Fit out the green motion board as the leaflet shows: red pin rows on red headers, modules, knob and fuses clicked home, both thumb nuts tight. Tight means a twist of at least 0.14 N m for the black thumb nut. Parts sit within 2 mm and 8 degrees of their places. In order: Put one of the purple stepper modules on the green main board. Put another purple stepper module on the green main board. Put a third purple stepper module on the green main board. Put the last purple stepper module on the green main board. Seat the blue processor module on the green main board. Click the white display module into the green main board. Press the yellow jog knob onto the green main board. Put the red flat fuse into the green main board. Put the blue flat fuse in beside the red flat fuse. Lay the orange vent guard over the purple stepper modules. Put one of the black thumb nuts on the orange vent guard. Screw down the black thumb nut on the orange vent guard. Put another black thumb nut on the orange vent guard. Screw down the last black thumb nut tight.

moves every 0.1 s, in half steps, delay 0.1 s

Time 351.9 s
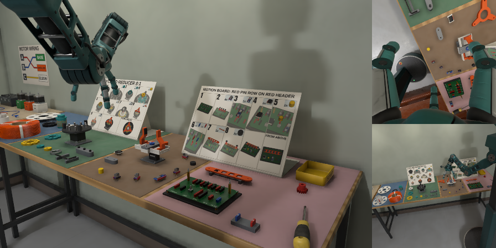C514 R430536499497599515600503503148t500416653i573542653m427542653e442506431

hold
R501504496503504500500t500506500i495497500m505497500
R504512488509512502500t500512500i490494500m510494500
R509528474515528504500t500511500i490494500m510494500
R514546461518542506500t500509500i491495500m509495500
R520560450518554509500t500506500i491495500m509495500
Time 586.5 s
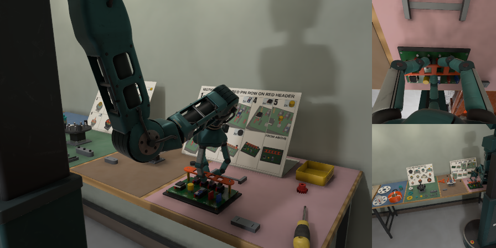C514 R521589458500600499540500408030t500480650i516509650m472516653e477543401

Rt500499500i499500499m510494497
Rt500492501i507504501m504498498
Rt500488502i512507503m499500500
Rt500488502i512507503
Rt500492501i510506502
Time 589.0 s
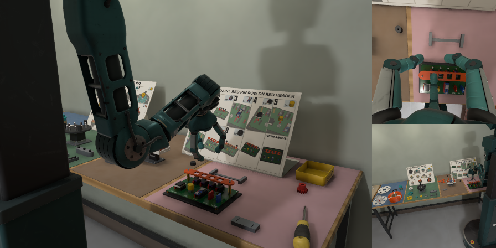C514 R519575471519594528544517412050t500467652i529517653m471517653e470545396

R486502529
R475506554503498502500
R468510573505496504500
R464516588505494504500
R465524591508494503500
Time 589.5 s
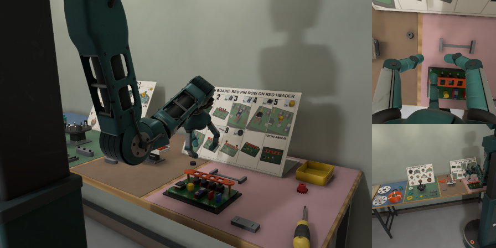C514 R514577482517594530545520413050t500467652i529517653m471517653e472544400

R471534586508496503500
R481542573506498502500
R490540550504498501500
R497532528
R500518510
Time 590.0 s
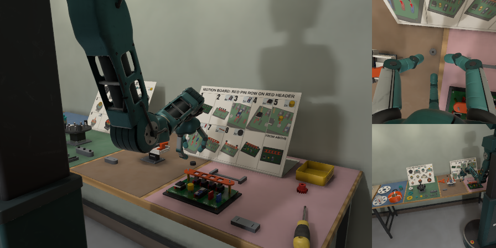C514 R507586503514593534548524415050t500467652i529517653m471517653e475542410

hold
hold
R502502501496500502500i499499500m501499500
R504504505492500504500t500503500i498499500m503498500
R506506512485500506500t500503499i496498499m504498499
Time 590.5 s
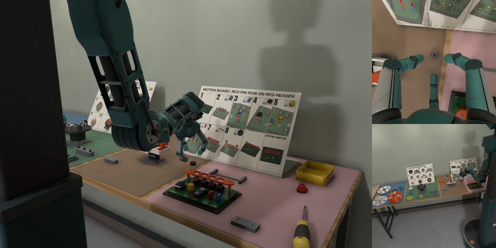C514 R507588504513593534548524415050t500467652i529517653m471517653e475541412

R506510515478500509500t500502500i498499500m502499500
R508510519473500512500i498499500m502499500
R510512517470500513500t500504499i495497498m506497498
R510510517472500511500t500504500i497498500m503498500
R508512513476500509500t500502499i497499499m502499499
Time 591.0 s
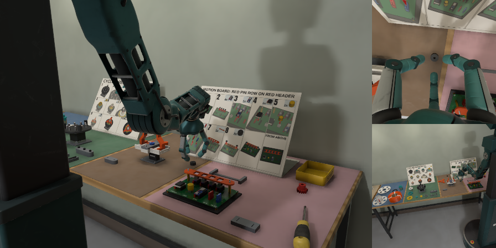C514 R508591507505599514546510412042t500470652i525514652m475514652e482535426

R504520508485500506500t500504499i494497498m506497498
R502528504493500502500t500499501i501500501m499500501
R502528501497500500500t500503499i497498499m503498499
R502522501t500499501i503501502m498501502
R500514500t500502500i498499500m502499500
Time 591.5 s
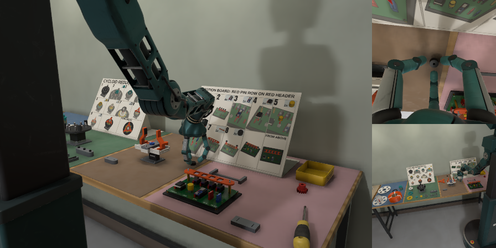C514 R509597509500600500546500411034t500474652i521512651m479512651e487527436

Rt500505499i493496498m507496498
Rt500500501i502501501m498501501
Rt500502501i499499501m502499501
Rt500502501i499499502m501499502
Rt500504501
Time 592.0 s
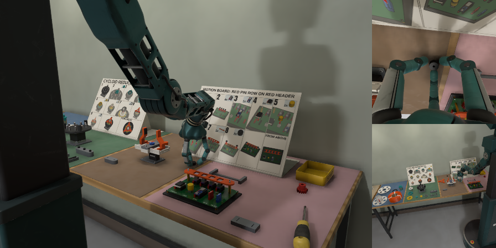C514 R509599509500600501546500411029t500477652i520511652m481511652e487527436

Rt500505500i496498500m504498500
Rt500505500i495497500m505497500
Rt500505500i495497500
Rt500503500i498499500m505497500
Rt500503499i496498498m505497498
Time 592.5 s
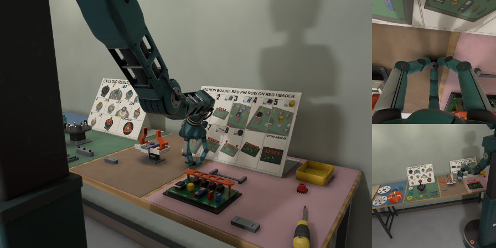C514 R509598509500600500546500411020t500483653i515509653m483510653e487527436

Rt500506497i491495495m510494495
Rt500510494i486492491m515492491
Rt500511494i485492491m515491491
Ri486492492m514492492
hold
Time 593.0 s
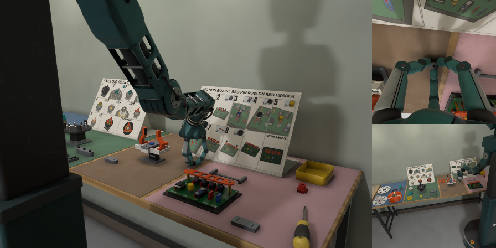C514 R509598509500600500546500411016t500484652i514508652m485509652e487527436

hold
R500492500
R500482500
R500468500
R498456499503500500500
R495442494511498496500
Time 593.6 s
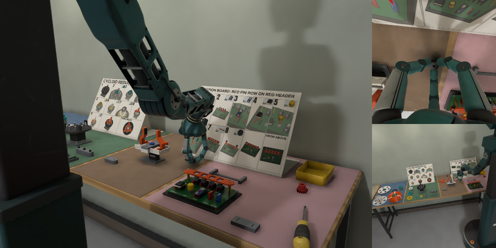C514 R509595509500600500546500411016t500484652i514508652m485509652e487528435

R490438487520498493500
R485446484527496490500
R482456481528496489500
R483464482527496488500
R485472486526496489500
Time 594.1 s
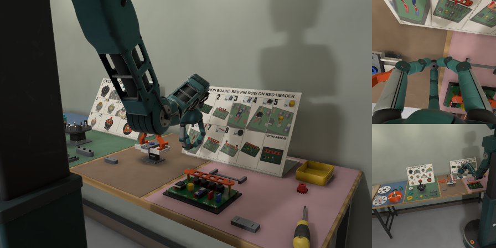C514 R507580506507598520549514414016t500484652i514508652m485509652e480537422

R490482490519498492500
R495490494511498496500
R497496498507498498500
R500500500503500500500
hold
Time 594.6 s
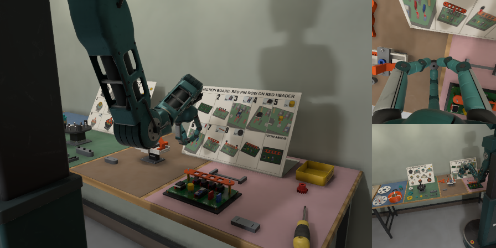C514 R504575504512593535552524418016t500484652i514508652m485509652e476541413

R500500500
B499500499
B491500492
B476500480
R499496494 B461501467
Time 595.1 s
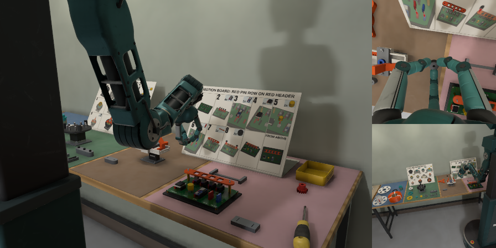C514 R505576503512593535551524417016t500484652i514508652m485509652e475541412

B452502459
B449502456
R498498496 B453502462
B465501471
B481500485
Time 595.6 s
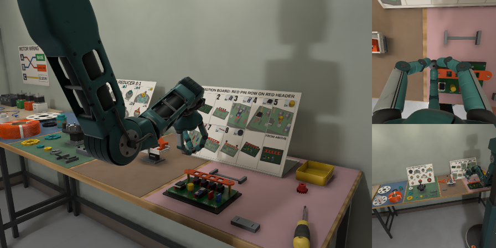C514 R508575473517593533539525411016t500484652i514508652m485509652e466541389

R504506511
hold
R502504504
hold
hold
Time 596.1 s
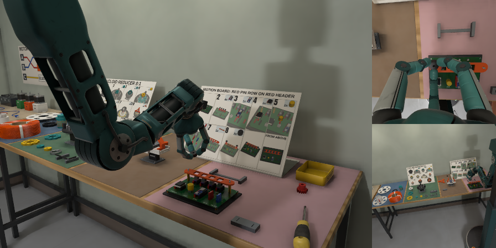C514 R509576470518593532536524410016t500484652i514508652m485509652e464541384

hold
hold
hold
R500500500496500502500
R497500498491500506500
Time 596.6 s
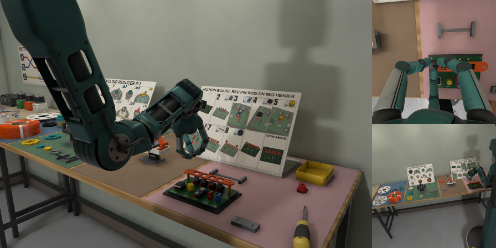C514 R508575469518593532537524410016t500484652i514508652m485509652e464541384

R494500498484498508500
R493500500478496513500
R493504500474498515500
R493506500471498516500
R493506500474498515500
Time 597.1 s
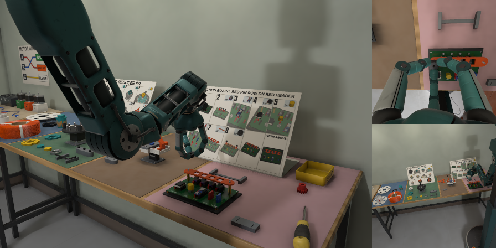C514 R506576468509598517536512408016t500484652i514508652m485509652e469538391

R494508498478498513500
R494520498486498509500
R498530499
R500530500
R500522500
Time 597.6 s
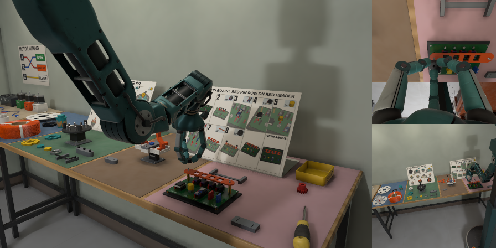C514 R505581468500600500538500407016t500484652i514508652m485509652e473533399

R500512500
hold
hold
hold
R498500496
R496500495
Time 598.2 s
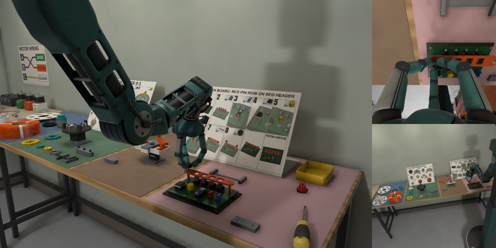C514 R505584468500600500537500407016t500484652i514508652m485509652e473534398

R498502496
R500504500
R500508500
R500508500
R500506500
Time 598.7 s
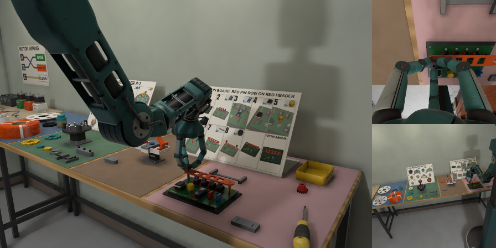C514 R504585467500600500537500407016t500484652i514508652m485509652e472534397

R500506500
R500506500
hold
hold
R498500499i487492493m513491493
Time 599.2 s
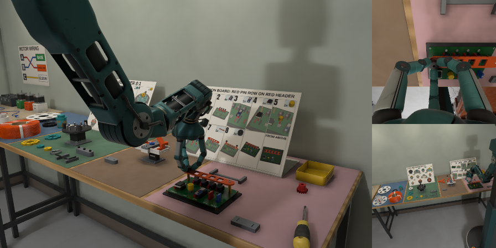C514 R504586467500600500537500407016t500484652i514508652m485509652e472534397

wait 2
R498502499t500513494i485491491m516490491
R498504499498504499500i484490491m516489491
R498504499498526499500m517489491
R500504497500552500500m516489491
R500504497500564500500m516489491
R500502497500566500500m516490491
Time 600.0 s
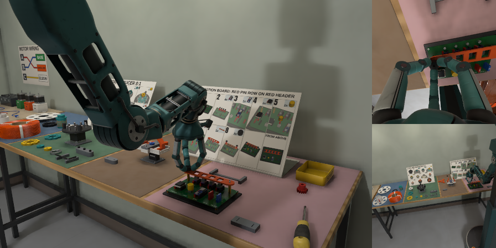C514 R504586467500600500513500401016t500484652i514508652m485509652e470535396

R500502497500566500500
R501504498500562500500t500510495i488492493m512492493
R498502499501540498500t500503498i496497498m504497498
R498502499t500499500i501500500m499500500
Rt500499500i501501500
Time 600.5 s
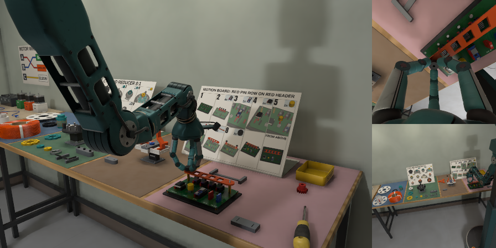C514 R504586467500600500466500406018t500483652i514508652m484509652e465538394

Rt500499500i502501500m499501500
R500502500t500498500i502501500m498501500
Rt500496500i503502500m496502500
Rm497502500
hold
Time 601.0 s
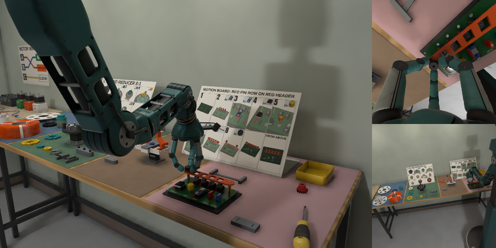C514 R504587467500600500466500406025t500479652i517510652m481511653e465538394

Ri502501500
R500498500500494500500i501500500m501499500
R498496499500468500500
R498494499500436500500
R500496500499416502500
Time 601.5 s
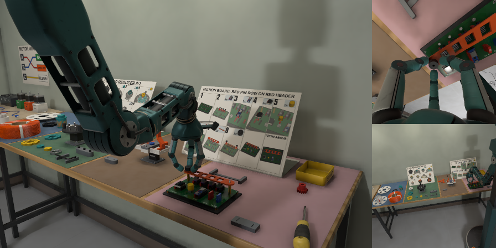C514 R504586467500600500482500402028t500478652i519511652m481511653e466538394

R502498501499406502500
R503500500500400500500
R503500500500396500500
R502500501500394500500
R502500501499394502500
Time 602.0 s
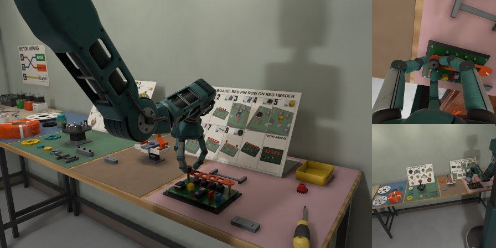C514 R504586467501600500567499426027t500478652i519511652m481511653e475532400

R500500500499398502500
R499500502499402502500
R500502500500408500500
R502502501500422500500t500502500i498499500m503499500
R499502502499452502500t500504500i496497500m504497500
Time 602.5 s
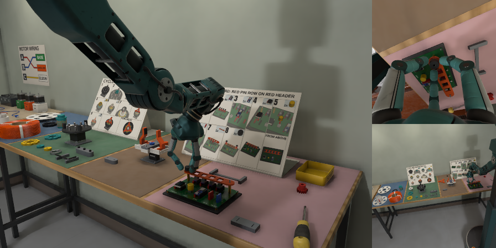C514 R504586466500600500600500507027t500478652i519511652m481511653e483519413

R499500502500486500500t500504500m505497500
R500500500498524499500t500504500i495497500
R501500498500554500500t500501500i498499499m502499499
R501500498500572500500t500504498i493496496m507496496
R500502497500580500500t500508496i489494493m512493493
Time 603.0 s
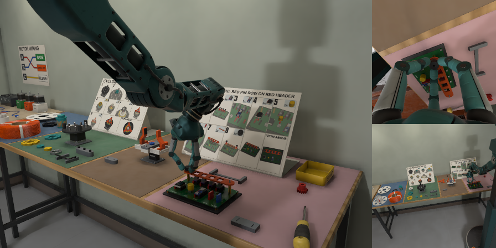C514 R504586467500600500600500494019t500482653i516509653m485509653e484518414

R498500499500584500500t500511495i486492492m514492492
R498500499501588498500t500511494i485491491m515491491
R498498499503590500500t500512494i484491491
R500498500503592500500
R501498498501592498500t500511495
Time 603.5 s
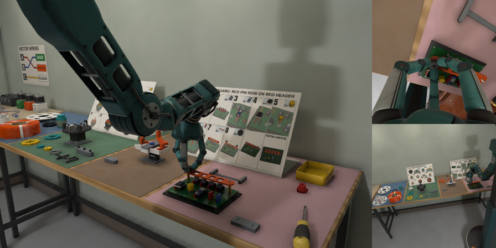C514 R504586467500600499565500424016t500483651i515509652m486508652e477530402

R500498497501590498500
R498498499501586498500
R500498500501582498500
R501498498501574498500
R500498500501566498500t500509496i488493494m511493494
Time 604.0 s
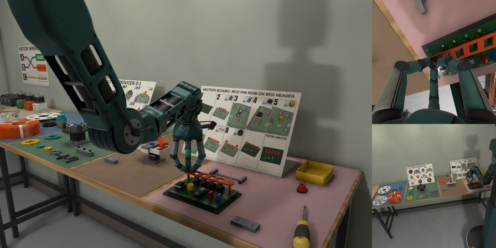C514 R504587467499600500490500400016t500483652i515508652m486508652e468537394

R500498500501540498500t500503498i496498498m504498498
R500496500498510499500t500499500i501500500m499500500
R501494498498470499500t500499500i501501500
R501494498500436500500t500499500i501501500m499501500
R501496498500416500500t500499500i501501500
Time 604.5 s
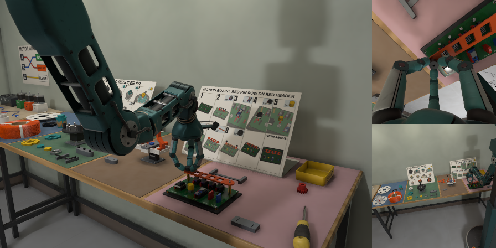C514 R504586467500600500482500402020t500481652i516509652m485509652e466537394

R498500499500406500500m499501500
R500500500500400500500
R502500501499396502500t500500499
R502500501499394502500
R502500501500394500500
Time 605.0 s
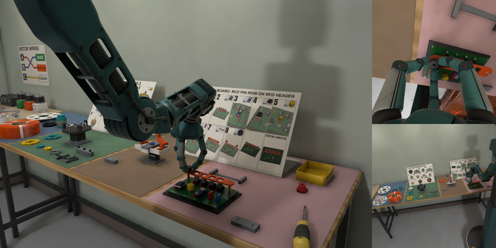C514 R504586467500600500567499426023t500480652i517510652m483510652e475532400

R502500501500398500500
R500498500499402502500t500500501i501500500m499501500
R500500500499410502500t500499501
R499502502499422502500t500500501i498499500m502499500
R499504502500452500500t500504500i496498500m504498500
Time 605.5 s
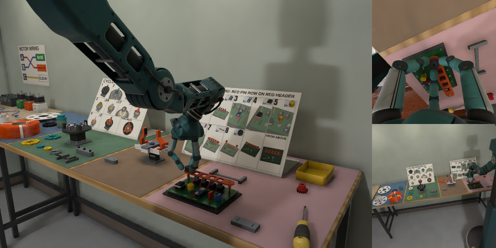C514 R504586466500600500600500507024t500479652i518510652m483510652e483519413

R500502500500482500500
Rt500505500i499500500m499500500
Rt500502499i495497498m505497498
Rt500507496i488493494m511494494
Rt500507495i487492492m513493493
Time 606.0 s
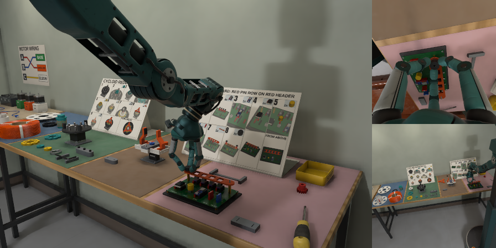C514 R504586467500600500598500521019t500483652i516509653m485509652e485514417

R500500500498504499500t500508496i487493493
R500500500500528500500
R500498500500554500500
R500498500501572498500i487493493
R500498500501578498500t500509496i486492493m513493493
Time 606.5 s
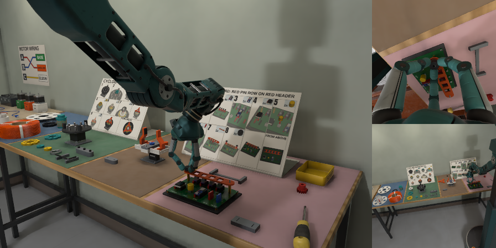C514 R504586467500600499600500494017t500483652i515509652m486508652e484518414

R500498500502584501500t500511495i485491492m515492492
R501498498502588501500i484491491m515491491
R500498497501590498500
R500498497501590498500
R498498499500590500500
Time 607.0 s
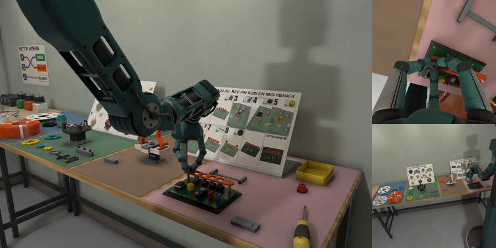C514 R504586467500600499564499424016t500483652i515508652m486508652e477530402

R500498497500588500500
R500498497501586498500
R498498499501582498500
R500498497501576498500
R501498498500564500500t500509496i488493493m511493494
